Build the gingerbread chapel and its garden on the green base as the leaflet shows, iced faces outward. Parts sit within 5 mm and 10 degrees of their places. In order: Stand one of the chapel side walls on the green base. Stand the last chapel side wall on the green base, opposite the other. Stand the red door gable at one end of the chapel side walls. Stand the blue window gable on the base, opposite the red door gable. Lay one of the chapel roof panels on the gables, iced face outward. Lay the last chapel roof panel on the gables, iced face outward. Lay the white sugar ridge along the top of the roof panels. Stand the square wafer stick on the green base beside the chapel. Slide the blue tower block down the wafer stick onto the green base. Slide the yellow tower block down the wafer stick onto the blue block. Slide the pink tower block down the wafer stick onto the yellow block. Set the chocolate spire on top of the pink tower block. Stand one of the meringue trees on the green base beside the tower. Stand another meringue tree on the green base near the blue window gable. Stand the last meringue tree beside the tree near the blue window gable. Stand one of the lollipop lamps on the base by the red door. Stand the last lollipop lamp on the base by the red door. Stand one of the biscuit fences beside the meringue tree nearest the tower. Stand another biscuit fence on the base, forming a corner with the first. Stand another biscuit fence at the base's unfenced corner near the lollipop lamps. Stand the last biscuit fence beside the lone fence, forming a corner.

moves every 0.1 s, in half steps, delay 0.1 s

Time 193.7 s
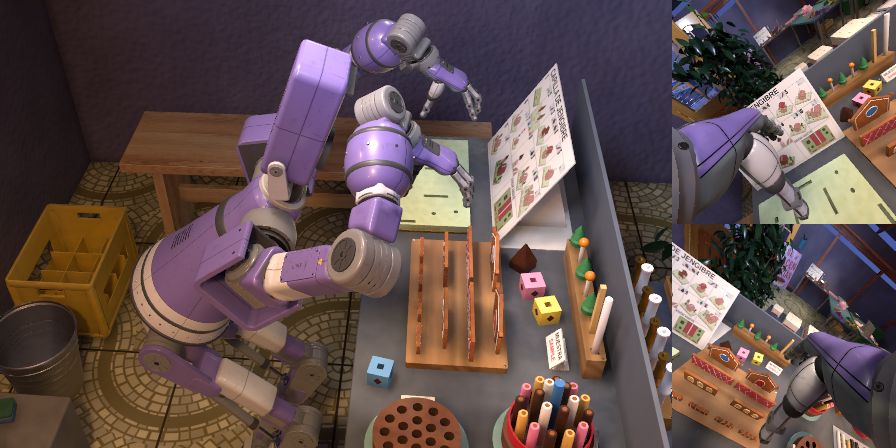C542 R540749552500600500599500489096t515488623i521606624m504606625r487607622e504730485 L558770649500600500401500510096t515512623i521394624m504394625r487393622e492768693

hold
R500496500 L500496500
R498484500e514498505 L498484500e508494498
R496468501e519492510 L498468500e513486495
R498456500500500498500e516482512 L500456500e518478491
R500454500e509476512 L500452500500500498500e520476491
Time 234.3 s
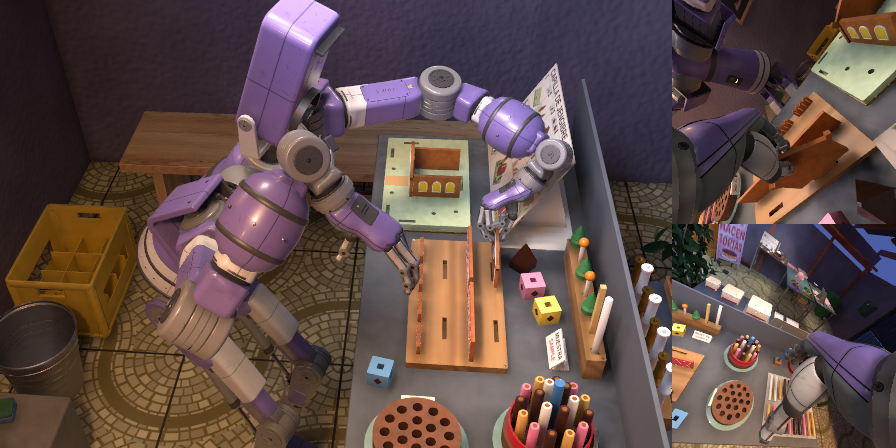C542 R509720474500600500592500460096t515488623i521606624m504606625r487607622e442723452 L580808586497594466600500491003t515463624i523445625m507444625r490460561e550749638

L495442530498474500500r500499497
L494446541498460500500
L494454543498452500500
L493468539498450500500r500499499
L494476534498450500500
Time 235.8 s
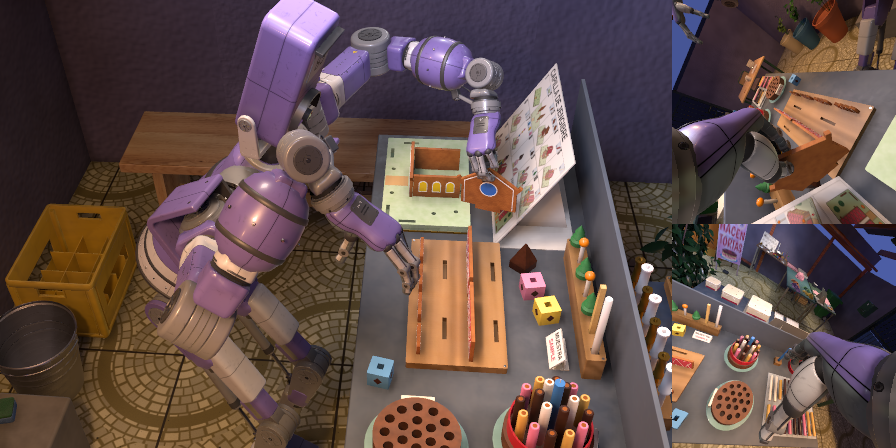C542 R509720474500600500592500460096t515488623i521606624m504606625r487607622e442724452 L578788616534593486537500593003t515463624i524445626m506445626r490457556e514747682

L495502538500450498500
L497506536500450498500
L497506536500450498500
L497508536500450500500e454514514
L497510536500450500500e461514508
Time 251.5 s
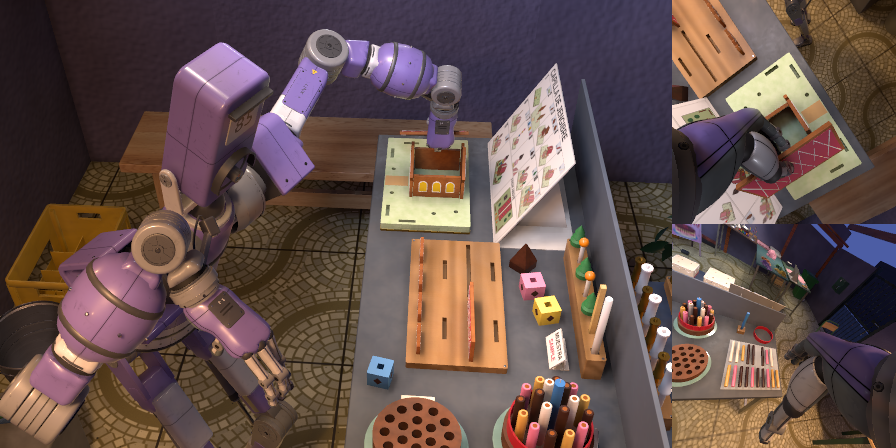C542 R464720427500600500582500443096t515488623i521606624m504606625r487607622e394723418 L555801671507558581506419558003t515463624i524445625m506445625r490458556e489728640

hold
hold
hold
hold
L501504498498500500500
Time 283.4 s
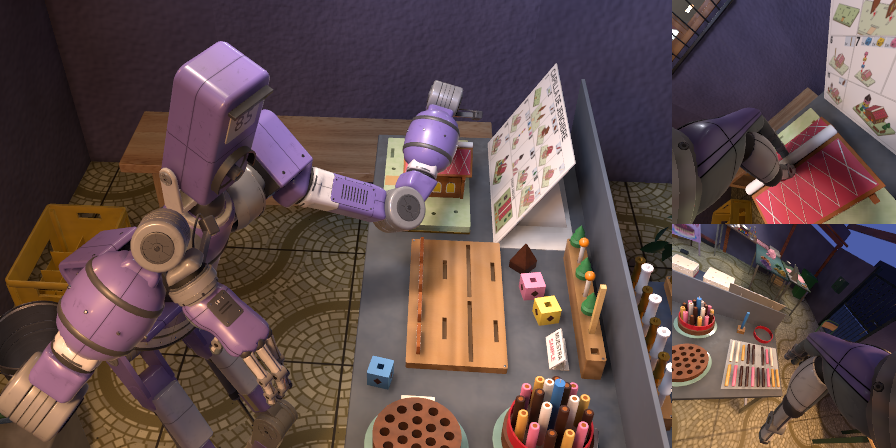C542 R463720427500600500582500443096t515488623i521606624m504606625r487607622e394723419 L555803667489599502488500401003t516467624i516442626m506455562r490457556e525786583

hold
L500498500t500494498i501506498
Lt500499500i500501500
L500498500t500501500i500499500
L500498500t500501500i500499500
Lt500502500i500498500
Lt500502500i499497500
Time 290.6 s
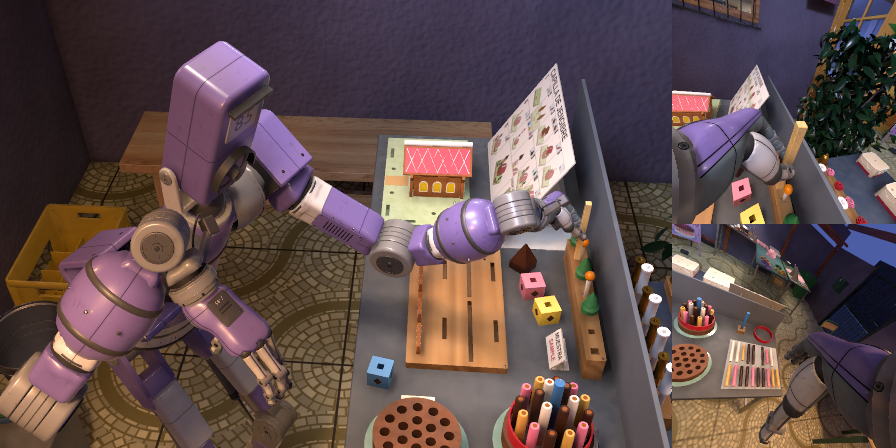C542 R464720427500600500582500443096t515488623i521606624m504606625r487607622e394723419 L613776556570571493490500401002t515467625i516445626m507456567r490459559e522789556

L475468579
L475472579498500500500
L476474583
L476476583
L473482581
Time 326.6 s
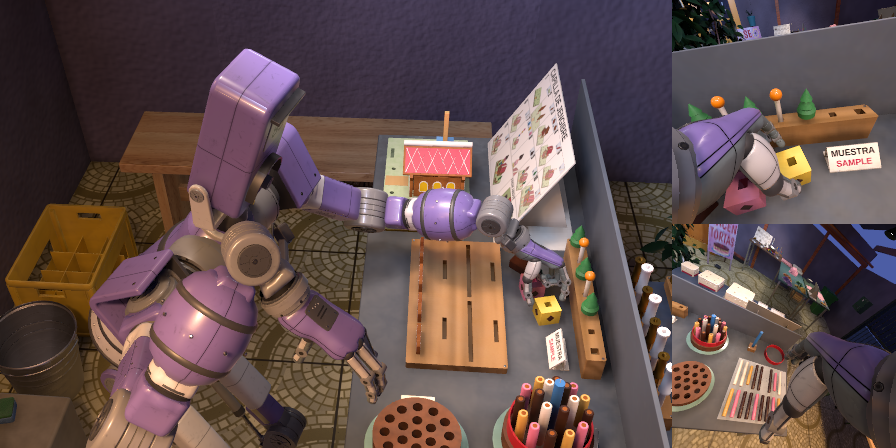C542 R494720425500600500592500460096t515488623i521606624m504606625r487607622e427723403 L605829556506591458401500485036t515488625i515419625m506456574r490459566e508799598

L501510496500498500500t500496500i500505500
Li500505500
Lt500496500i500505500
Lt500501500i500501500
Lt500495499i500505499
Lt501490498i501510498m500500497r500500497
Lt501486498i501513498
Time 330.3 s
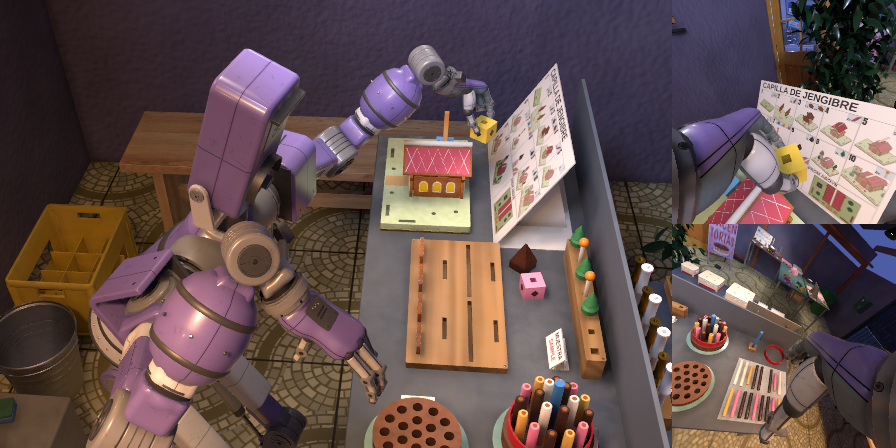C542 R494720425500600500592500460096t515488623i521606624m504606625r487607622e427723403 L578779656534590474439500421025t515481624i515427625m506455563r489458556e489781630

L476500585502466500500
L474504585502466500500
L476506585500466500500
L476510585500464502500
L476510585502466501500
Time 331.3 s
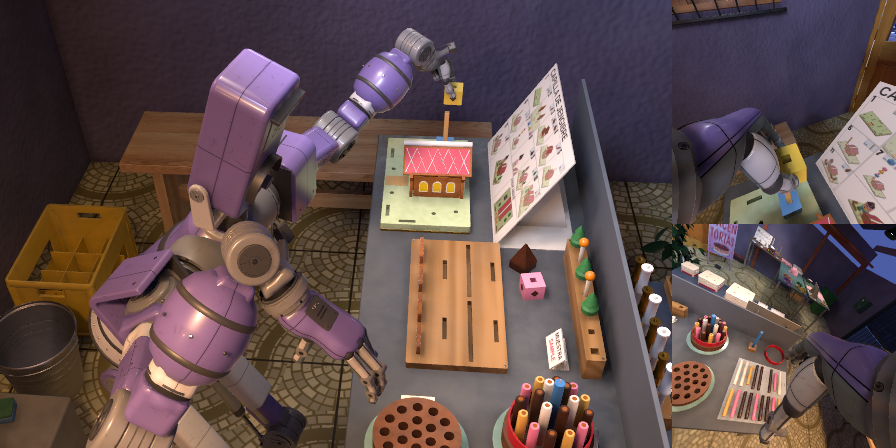C542 R494720425500600500592500460096t515488623i521606624m504606625r487607622e427723403 L566784700542590494487499401025t515481624i515427625m506455563r489458556e490773633

L493530531
L497518513
L499506504
hold
hold
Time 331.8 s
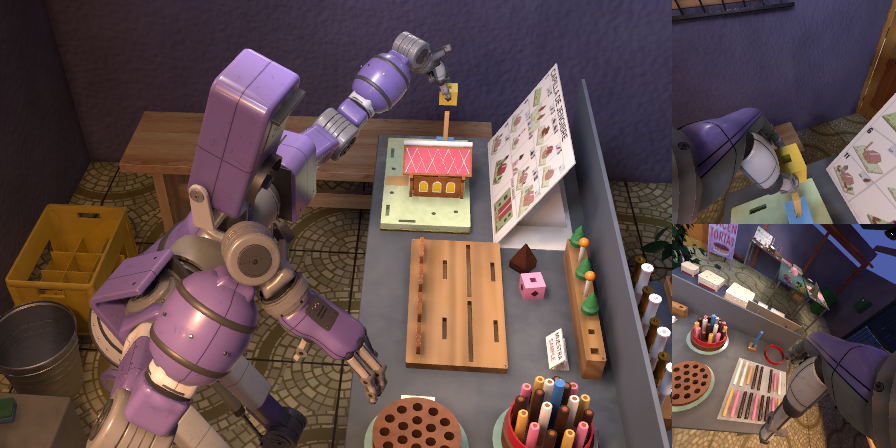C542 R494720425500600500592500460096t515488623i521606624m504606625r487607622e427723403 L564789706543590495489500401025t515481624i515427625m506455563r489458556e490771634

L499502482
L495508464502498501500
L492512461
L493514467
L497512480
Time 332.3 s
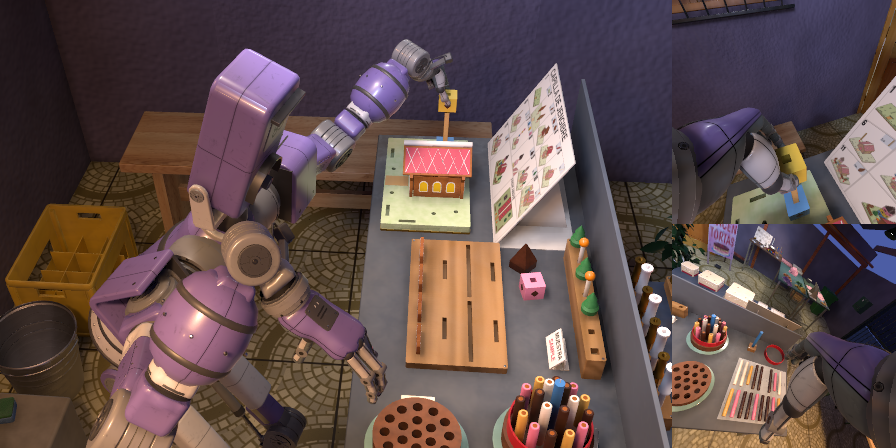C542 R494720425500600500592500460096t515488623i521606624m504606625r487607622e427723403 L563791699542591497490501400025t515481624i515427625m506455563r489458556e488778632

L499510494
L500506500
L500506500
hold
hold
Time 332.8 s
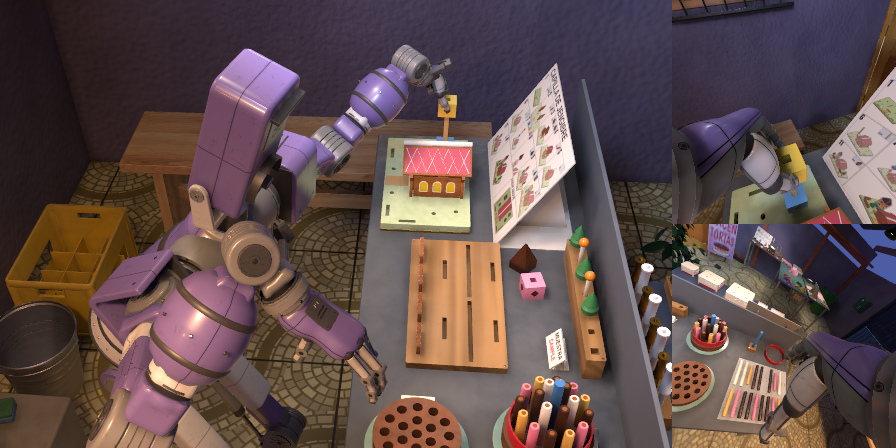C542 R494720425500600500592500460096t515488623i521606624m504606625r487607622e427723403 L563793698542591497490501400025t515481624i515427625m506455563r489458556e487781631

hold
L500506500
L500516500
L500534500
L500546500
L500556500
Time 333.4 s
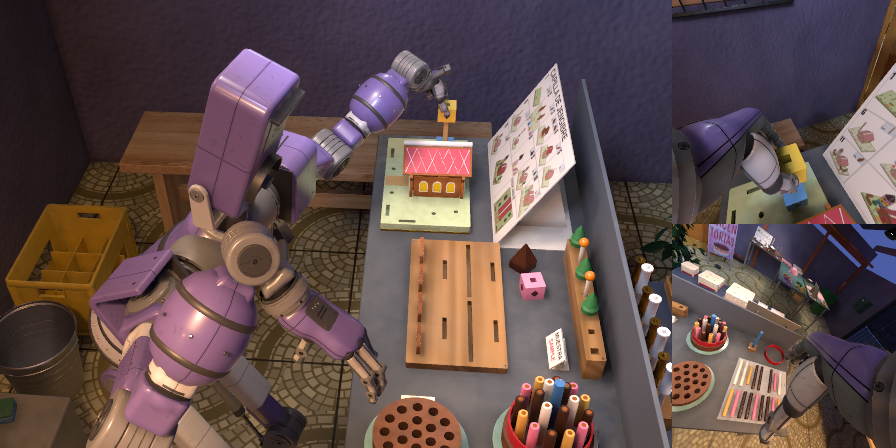C542 R494720425500600500592500460096t515488623i521606624m504606625r487607622e427723403 L563798698542591497490501400025t515481624i515427625m506455563r489458556e487783630

L500558500
L500558500
L500556500
L500544500e493512496
L500528500
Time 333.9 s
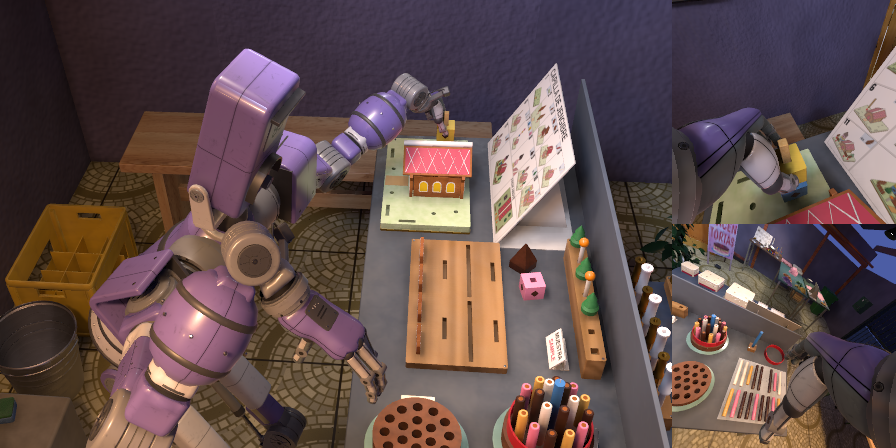C542 R494720425500600500592500460096t515488623i521606624m504606625r487607622e427723403 L563814698542591497490501400025t515481624i515427625m506455563r489458556e485789627

L498514500
hold
L500500500
hold
Lt501491499i501510498r500499500
L500498500t500497500i500503500r500499500
L500496500t500501500i500499500r500501500
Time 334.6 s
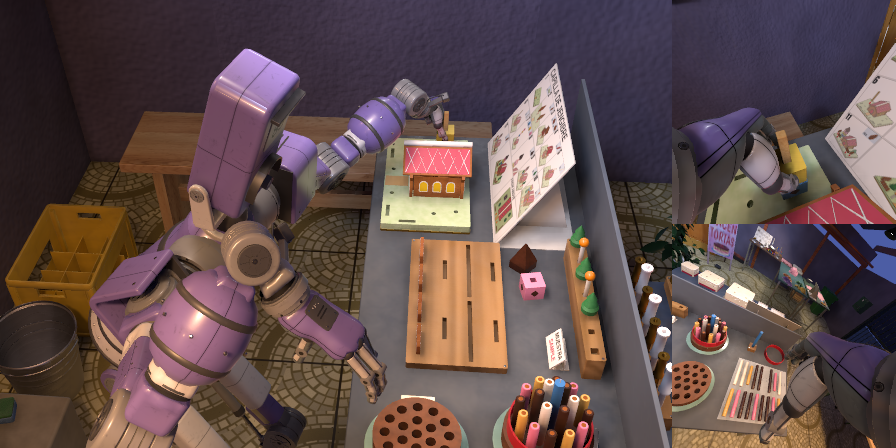C542 R494720425500600500592500460096t515488623i521606624m504606625r487607622e427723403 L563816698542591497490501400025t515482624i515427625m506455563r489457556e484790627

Lt500501500r500501500
Lt500501500i500498500
Lt500502500i500498500
Lt500505500i500493500m500500502r500500502
Lt500508500i500492500m500501506r500501505
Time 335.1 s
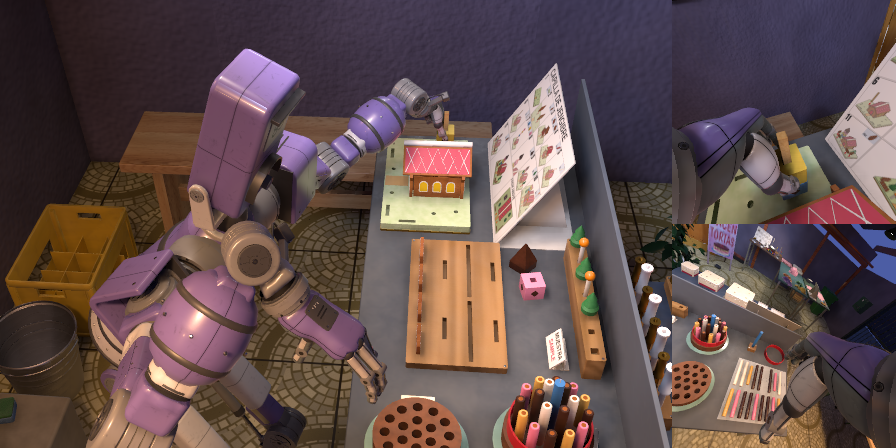C542 R494720425500600500592500460096t515488623i521606624m504606625r487607622e427723403 L563816698542591497490501400029t515484624i515424626m506455563r489458556e484790627

Lt500505500r501502506
Lm500500506r501502506
L500498500m500500506r500501505
L492482500t500499500r500500504
L484462500
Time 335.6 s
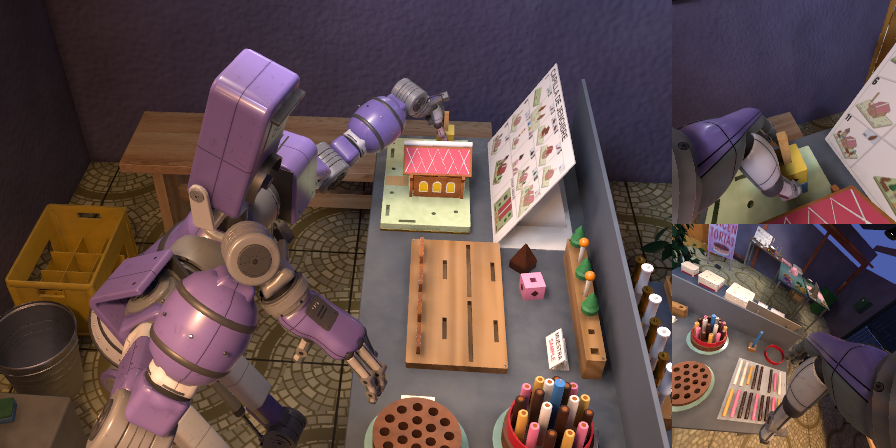C542 R494720425500600500592500460096t515488623i521606624m504606625r487607622e427723403 L563816698542591497490501400039t515491624i515417626m506456571r490460564e484790627

L475450500m500500501
L471446493
L466436465498500499500
L464434433498498499500
L473446404500498498500
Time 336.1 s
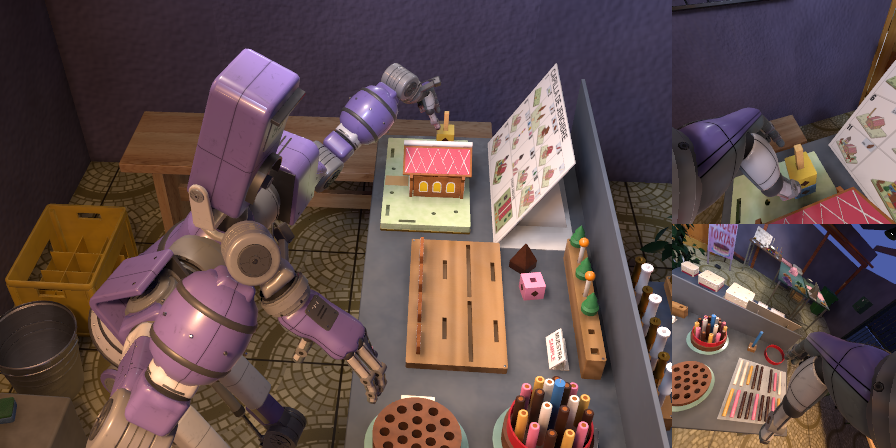C542 R494720425500600500592500460096t515488623i521606624m504606625r487607622e427723403 L556802695543590497490501400038t515489624i515417626m506456574r490460566e480791628

L488470383500496498500
L500490372497496497500e486540471
L510504369497496497500e490536470
L516514370497496497500
L523518372499496494500
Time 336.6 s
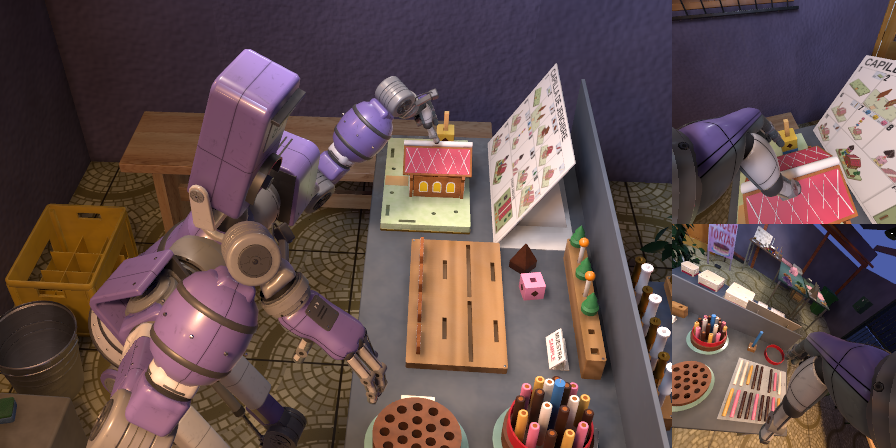C542 R494720425500600500592500460096t515488623i521606624m504606625r487607622e427723403 L553795664546589499495501400038t515489624i515417626m506456574r490460566e475801620

L529524371499496494500
L532528374497496495500
L536532375497496495500e525522461
L537534379499496496500e527518462
L540536382499496496500e534518454
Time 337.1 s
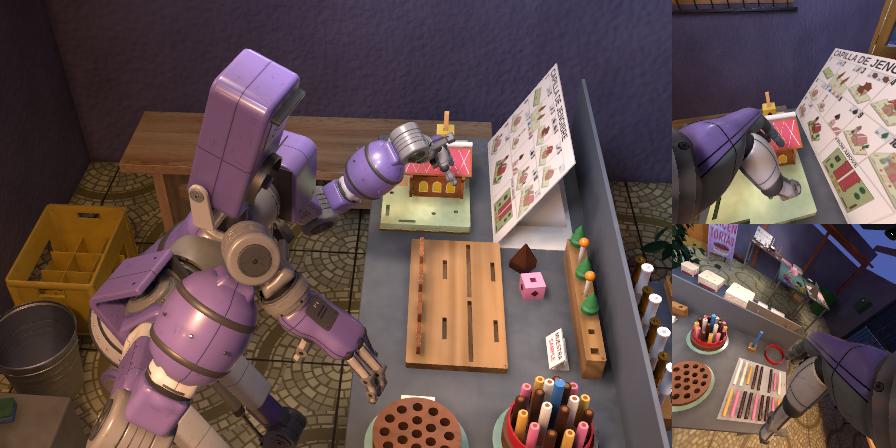C542 R494720425500600500592500460096t515488623i521606624m504606625r487607622e427723403 L561801631551586500499501400038t515489624i515417626m506456574r490460566e479809610

L544538381499496494500e539518444
L549540384499494494500e542516440
L550540390499494494500e543512435
L556542389499496494500e544510429
L559542394499498496500
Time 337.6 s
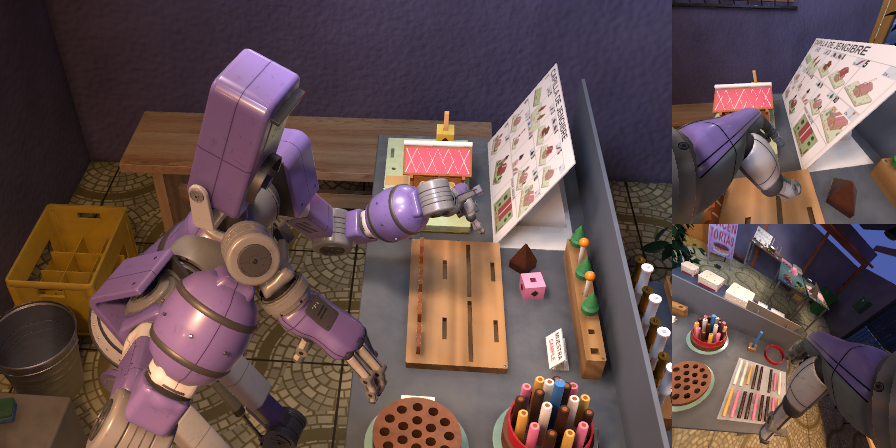C542 R494720425500600500592500460096t515488623i521606624m504606625r487607622e427723403 L573811599554584503505500400038t515489624i515417626m506456574r490460566e490813595

L565544401499498496500
L572544409499498496500
L567540431
L553532457500500498500
L530518482
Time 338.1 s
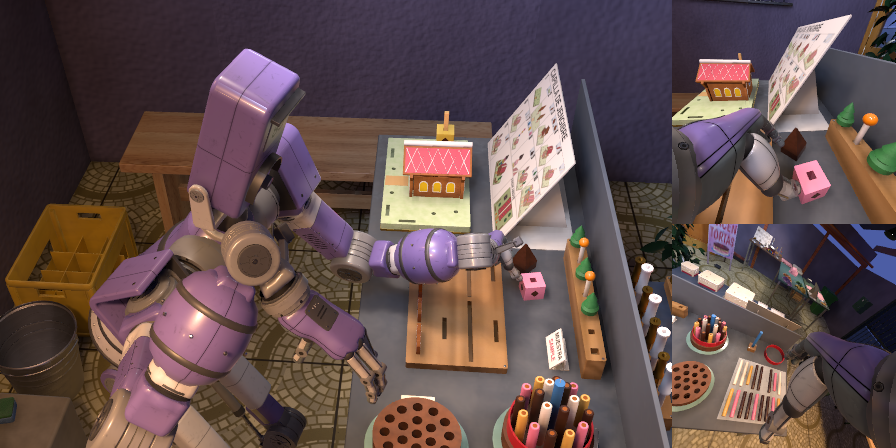C542 R494720425500600500592500460096t515488623i521606624m504606625r487607622e427723403 L591823574557582505508500400038t515489624i515417626m506456574r490460566e502813574

hold
hold
hold
L509516502e503498505
L517530504t500498500i500502500
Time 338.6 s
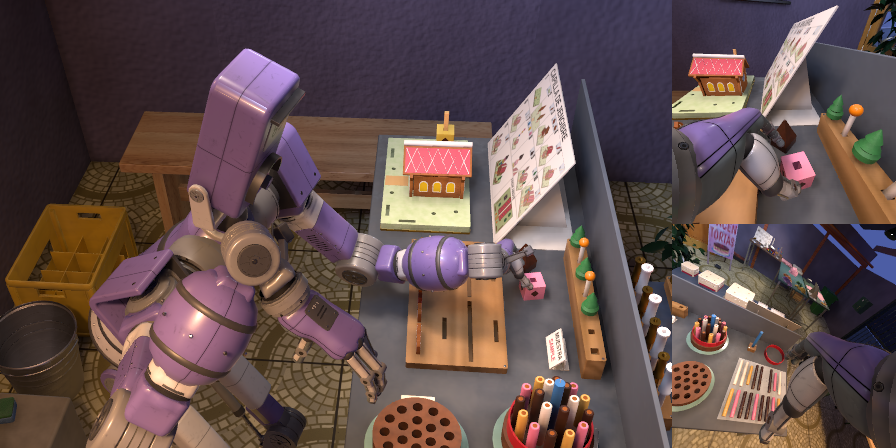C542 R494720425500600500592500460096t515488623i521606624m504606625r487607622e427723403 L595825572557582504508500400038t515489624i515417626m506456574r490460566e504812572

L521534503t500496500i500504500
L521530501i500504500
L515518500t500496500i500505500
L506508500t500496500i500505500
Li500505500
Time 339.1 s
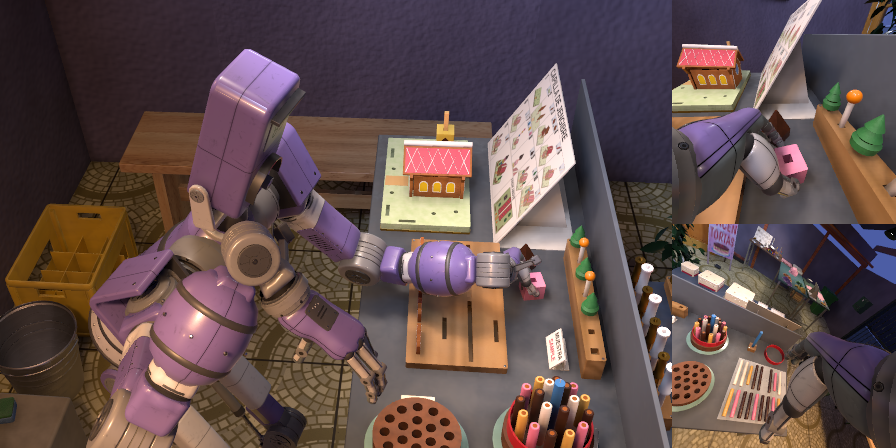C542 R494720425500600500592500460096t515488623i521606624m504606625r487607622e427723403 L600832572557582504508500400032t515486624i515421626m506456574r490460566e506810571

Lt500496500i500506500
Lt500496500i500502500
Lt501497499i501504499
Lt501492499i501509498m500500498r500500498
Lt501488498i501514497m500500497r500500497
L500498500t501487498i501513498m500500497
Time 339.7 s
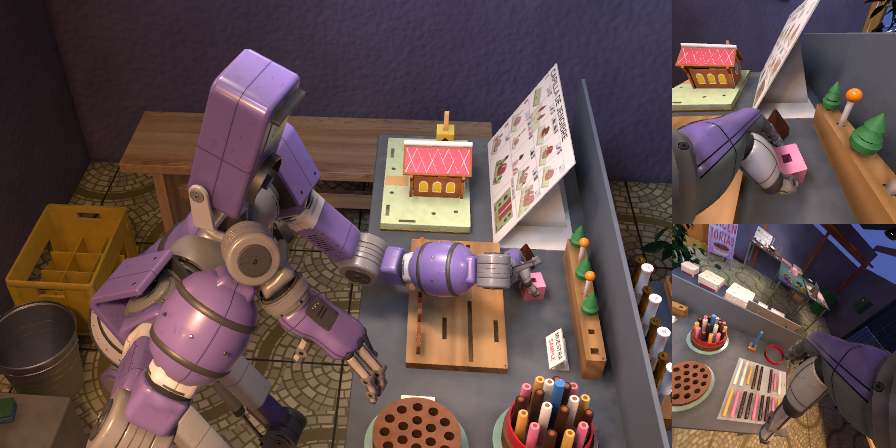C542 R494720425500600500592500460096t515488623i521606624m504606625r487607622e427723403 L600833572557582504508500400027t515483624i515426625m506456574r490460566e506810571

L500484500t501486498i502513498m500500497r500500497
L499468502m500500497r500500497
L498452507m500500497
L496438516m500500497r500500497
L494430526
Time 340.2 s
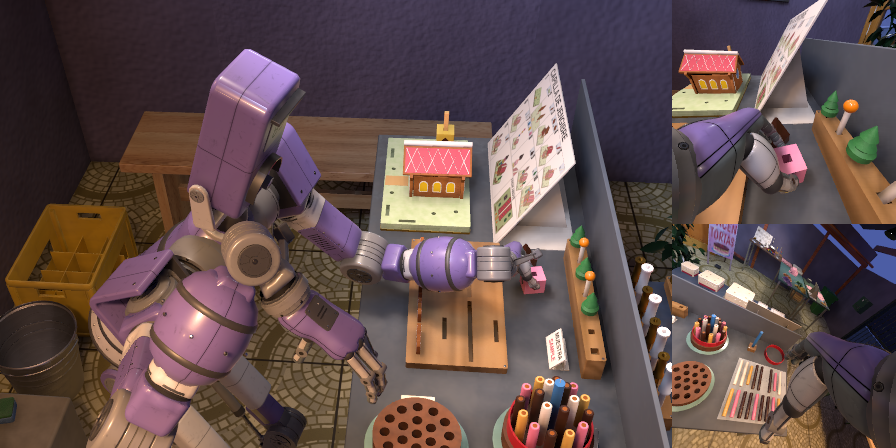C542 R494720425500600500592500460096t515488623i521606624m504606625r487607622e427723403 L600826573557582504508500400024t515481624i516427625m506456568r490460561e507810571

L492426539500502500500m500500497r500499497e515484533
L488426551500504500500
L486430557500506502500m500500497r500499498
L485438562500506502500
L483442569500504500500
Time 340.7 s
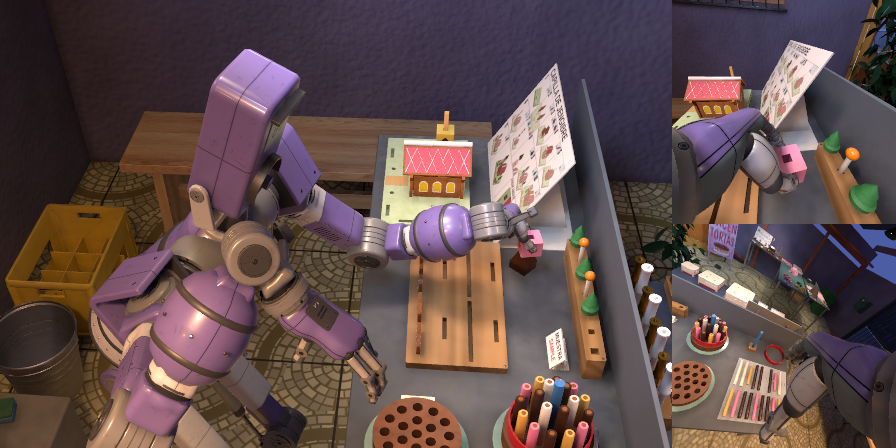C542 R494720425500600500592500460096t515488623i521606624m504606625r487607622e427723403 L597807584557582503505500400024t515481624i516427625m506456565r490459557e510806580

L482450573500504500500m500499499r500499499
L482456575500506500500e491486554
L481460577502506500500e487486555
L480462582502504500500e485486553
L480468582500504500500
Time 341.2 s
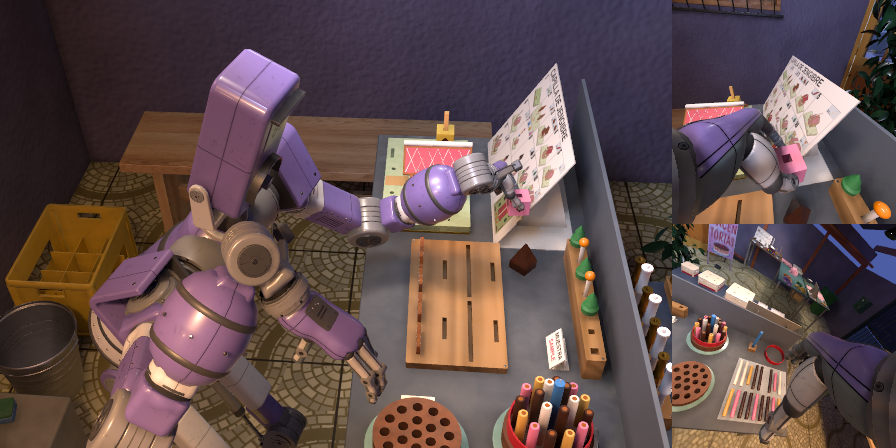C542 R494720425500600500592500460096t515488623i521606624m504606625r487607622e427723403 L592794604557582500500500400025t515481624i516427625m506455563r490458556e508802594

L480472582500506500500
L478476584500506500500
L478478584500504500500
L479480586500504500500
L479484586500504500500
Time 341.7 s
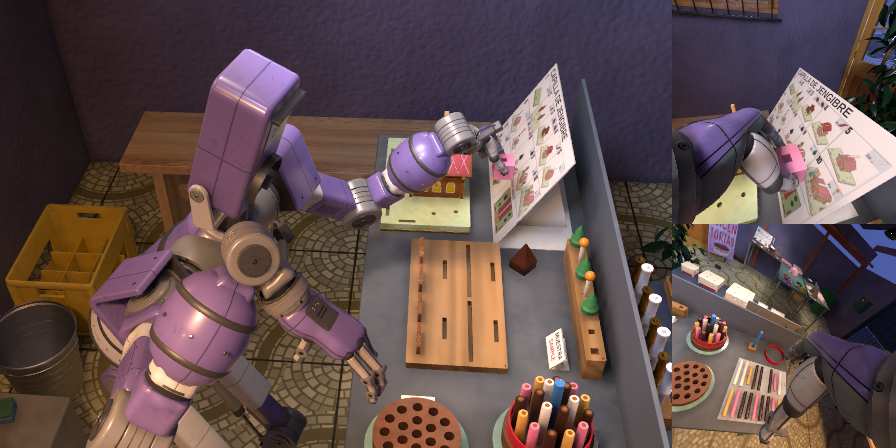C542 R494720425500600500592500460096t515488623i521606624m504606625r487607622e427723403 L586786626557582497495500400025t515481624i516427625m506455563r490458556e503799605

L479488586502504500500
L479488588502504500500e476486535
L479492586500504500500
L477494587t502487498r500499500
L476496585
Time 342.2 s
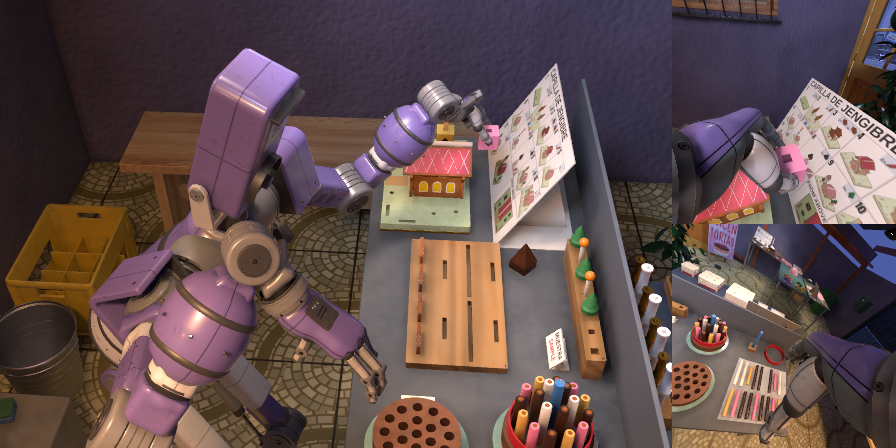C542 R494720425500600500592500460096t515488623i521606624m504606625r487607622e427723403 L581783650557582494490500401025t515481624i516427625m506455563r490458556e497796614

L479496586
L479500586
L477502588
L477504587
L477506587
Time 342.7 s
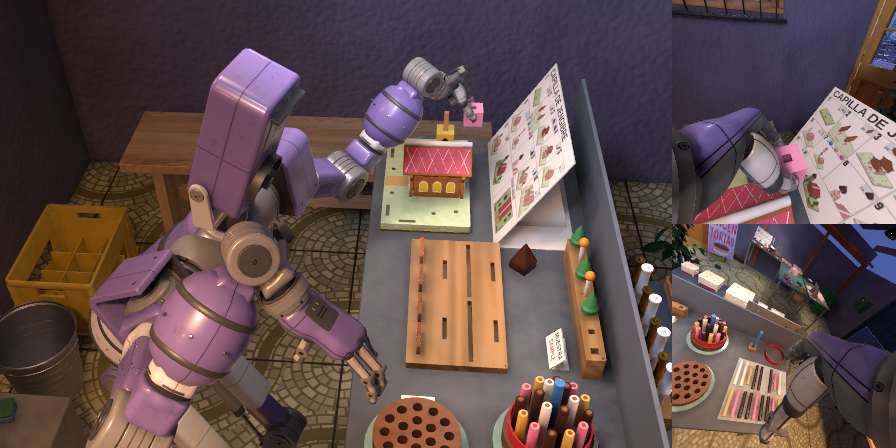C542 R494720425500600500592500460096t515488623i521606624m504606625r487607622e427723403 L575782674557582494490500401025t515481624i516427625m506455563r490457556e495791621

L479508586
L479510586
L479512580
L481516571
L485522555
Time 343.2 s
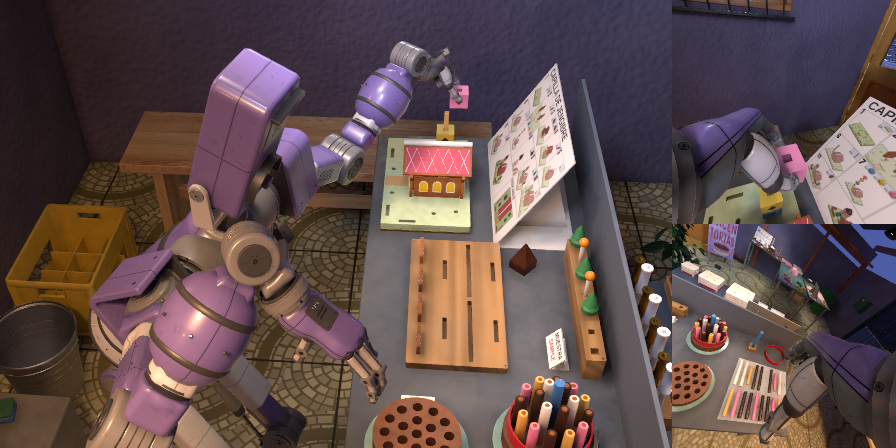C542 R494720425500600500592500460096t515488623i521606624m504606625r487607622e427723403 L568785699557582494489500401025t515481624i516427625m506455563r490457556e494781628

L491524535
L496516516
L499504504
hold
hold
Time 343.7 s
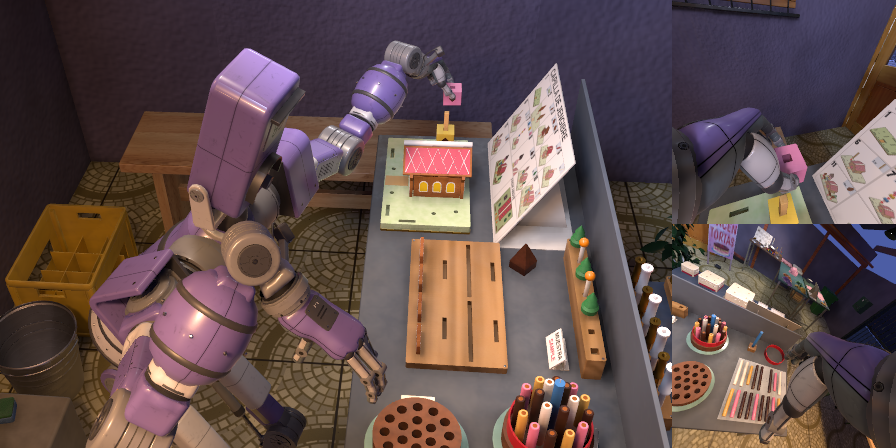C542 R494720425500600500592500460096t515488623i521606624m504606625r487607622e427723403 L566789705557582494490500401025t515481624i516427625m506455563r490457556e493779629

L492504484500502500500
L484508469
L483512465500502500500
L486514469500502500500
L491514482
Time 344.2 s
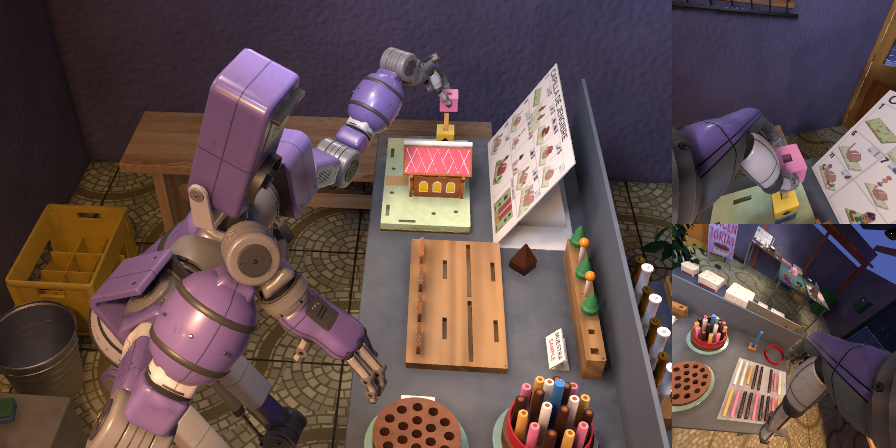C542 R494720425500600500592500460096t515488623i521606624m504606625r487607622e427723403 L563791699557582494489500401025t515481624i516427625m506455563r490457556e491786626

L497508495
L500506500
L500506500
hold
hold
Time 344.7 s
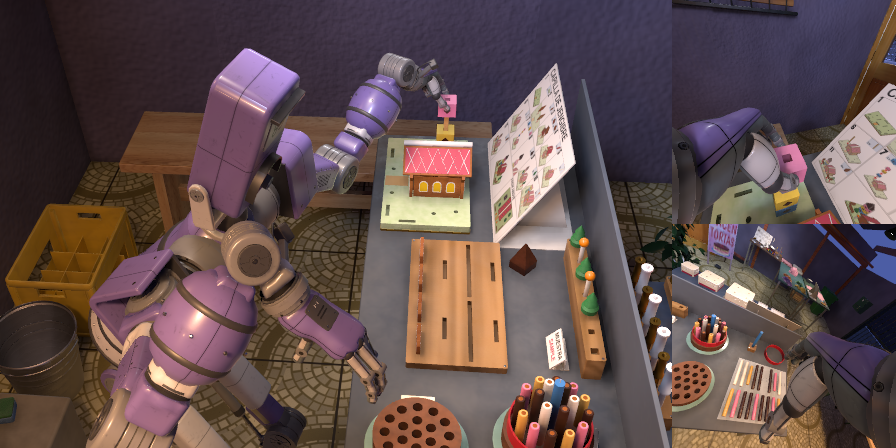C542 R494720425500600500592500460096t515488623i521606624m504606625r487607622e427723403 L563793698557582493488500401025t515481624i516427625m506455563r490457556e490789624

hold
L500504500
L500512500
L500526500
L500536500
L500542500
